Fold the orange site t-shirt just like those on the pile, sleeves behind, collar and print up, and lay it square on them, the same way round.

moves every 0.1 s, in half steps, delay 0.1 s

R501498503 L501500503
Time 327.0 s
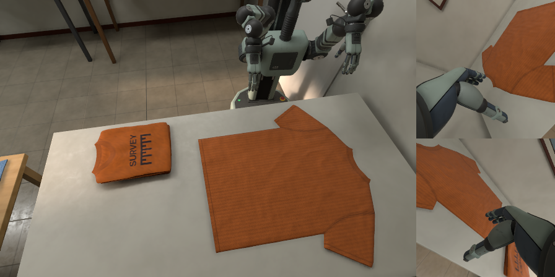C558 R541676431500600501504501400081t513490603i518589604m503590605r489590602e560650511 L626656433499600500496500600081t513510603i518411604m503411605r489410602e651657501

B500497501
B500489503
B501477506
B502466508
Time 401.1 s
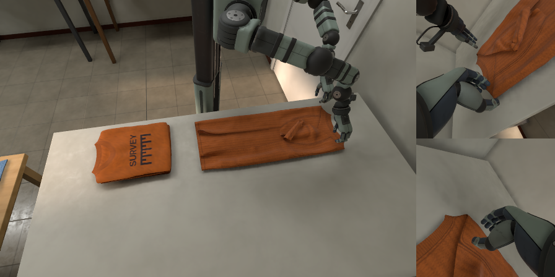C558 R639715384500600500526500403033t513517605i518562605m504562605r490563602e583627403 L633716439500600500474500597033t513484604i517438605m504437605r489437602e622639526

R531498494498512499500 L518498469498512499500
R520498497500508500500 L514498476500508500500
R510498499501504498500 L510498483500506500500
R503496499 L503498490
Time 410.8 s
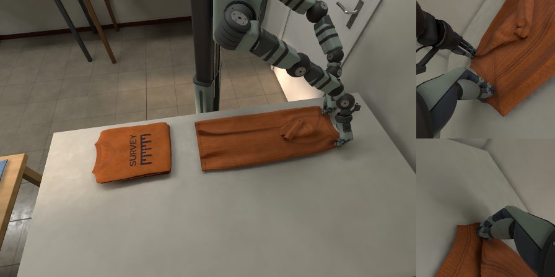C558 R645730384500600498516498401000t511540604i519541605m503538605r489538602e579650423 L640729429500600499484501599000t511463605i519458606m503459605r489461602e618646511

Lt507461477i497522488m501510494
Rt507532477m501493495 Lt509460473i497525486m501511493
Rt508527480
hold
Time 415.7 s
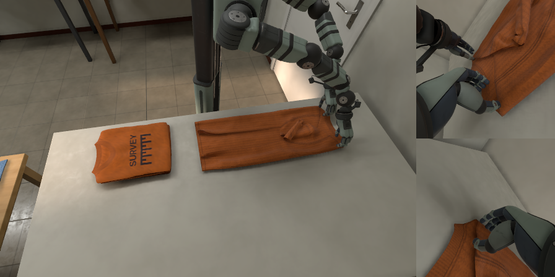C558 R643726385500600500517500401043t511511603i520568607m502565605r489568602e584637421 L637726430500600500484500599047t512490605i518431606m503431605r489431602e619644514

Rr500501500 Lr500499500
Rm500501500
Ri500500499
R495498502t501501501i499499499
hold
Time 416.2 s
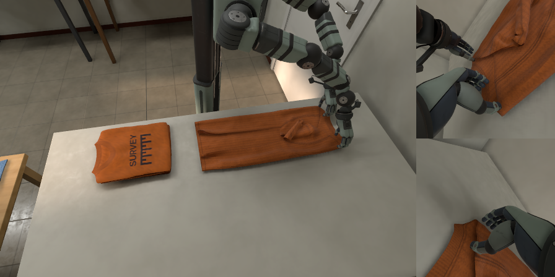C558 R643726385500600500517500401049t512508604i519570606m503570605r489570602e584637421 L637726430500600500484500599048t512491605i518430606m503430605r489430602e619644514

L496500500
R493496501 L496502500500498500500
R491498504 L496504500
R491498504 L496504500
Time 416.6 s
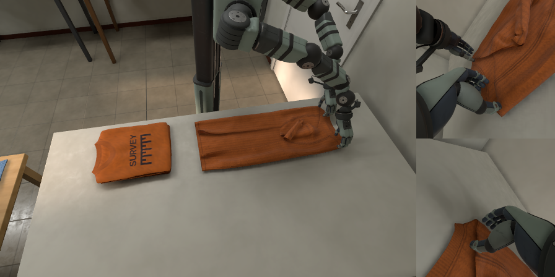C558 R643726385500600500517500401048t512509605i518569606m503570605r489570602e584637421 L637726430500600500483500599048t512491605i518430606m503430605r489430602e619644514

R490498506 L496504500501500498500
R491498504 L496504500
L496504500
hold
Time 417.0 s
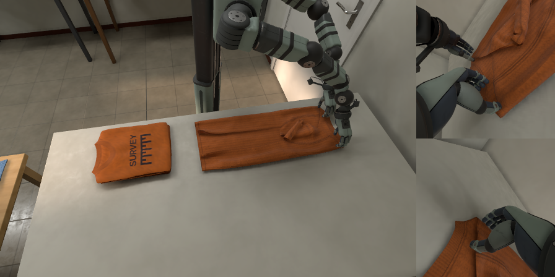C558 R642726386500600500517500401048t512509605i518569606m503570605r489570602e584636421 L636727430500600500483500599048t512491605i518430606m503430605r489430602e619645514

hold
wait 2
R493496501
R491496500
hold
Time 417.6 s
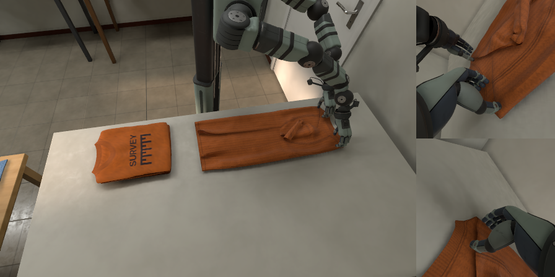C558 R642726386500600500517500401048t512509605i518569606m503570605r489570602e585635420 L636727430500600500483500599048t512491605i518430606m503430605r489430602e619645514

hold
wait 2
L497502501
L497506501
L497508501
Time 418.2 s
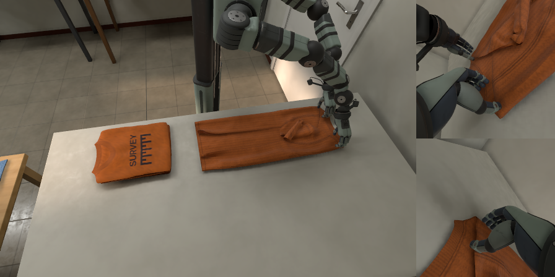C558 R642726386500600500517500401048t512509605i518569606m503570605r489570602e585635420 L636728430500600500483500598048t512491605i518430606m503430605r489430602e619645513

L497506501
L497506501
hold
L499506502
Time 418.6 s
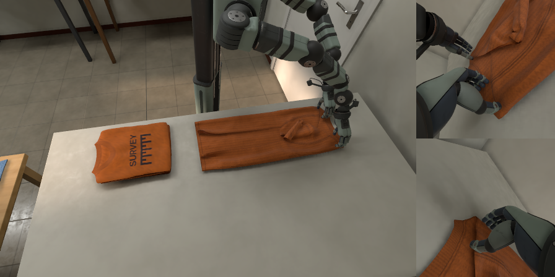C558 R641726386500600500517500401048t512509605i518569606m503570605r489570602e585635420 L636729429500600500483500598049t512491604i518430606m503430605r489430602e618645513

hold
hold
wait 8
Lt500498500r500503500
L497508501t501490500i500505500m500503500r500505500
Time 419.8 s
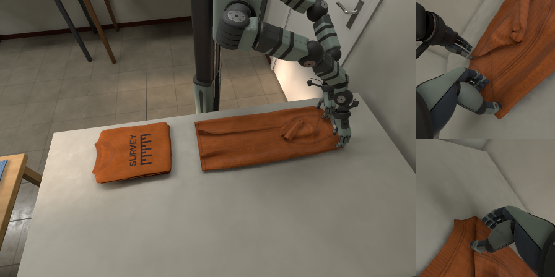C558 R641726386500600500517500401048t512509605i518569606m503570605r489570602e585635420 L637729429500600500483500598049t513492604i518430606m503430605r489430602e618645513

L497506501t501481498i500510499m500505499r500505500
Lt501476496i500512498m500507499
Lt501482497m500506500r500505500
L498506499t501493499i500505500m500506500r500507500
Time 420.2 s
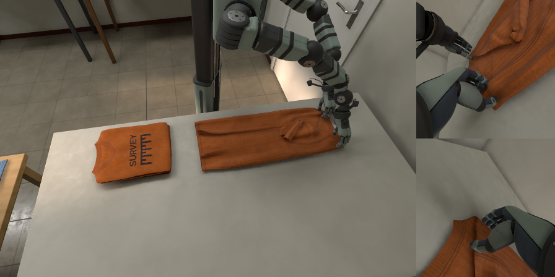C558 R642726386500600500517500401048t512509605i518569606m503570605r489570602e585635420 L637729429500600500483500598020t513472602i518442604m503436604r489436602e618645512

L498504499t500501500i500501500m500503500r500505500
Lt499508502i500497501m500500501r500499500
L496504500t499514503i500492501m500496501r500494500
Lt499515503i500491501m500495501r500493500
